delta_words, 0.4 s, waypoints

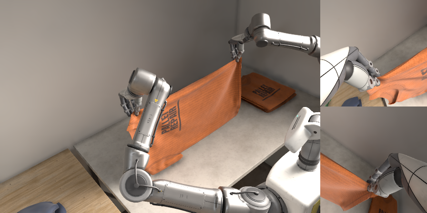R 305 776 1390, 0 100 1, -62 -1 78, 0, tips 17 42 135, 26 55 136, 4 53 135, -11 52 131. L -168 773 1017, -1 100 2, 62 2 -78, 0, tips 17 -40 135, 26 -54 136, 7 -56 136, -11 -51 132. Base. Camera 1195, -5 60 80, 100 8 0

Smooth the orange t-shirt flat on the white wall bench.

R right 29 down 39 near 37 tipnear 4 tipright 3t505541478i493475487m501488493r500500500 L right 29 down 40 near 37 tipnear 4 tipright 3t506457477i491525487m499514493r500500500 B500500500
